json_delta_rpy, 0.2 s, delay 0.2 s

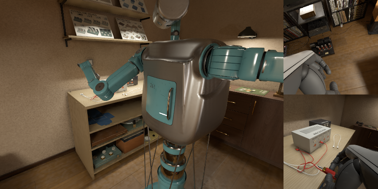R 261 -686 1022, 17 -52 -84, -95 -30 -1, 2, tips 18 34 107, 19 56 107, 6 45 63. L 336 593 1028, 43 -33 -84, 38 -78 50, 12, tips 17 -28 106, 17 -66 108, 6 -44 74. Base. Camera 524 478 1276, -51 -81 -29, -85 53 1

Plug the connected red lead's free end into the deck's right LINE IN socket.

{"right": {"grip": 0.00}, "base": {"forward": -6.7, "left": -5.1, "turn_left": -0.4}}
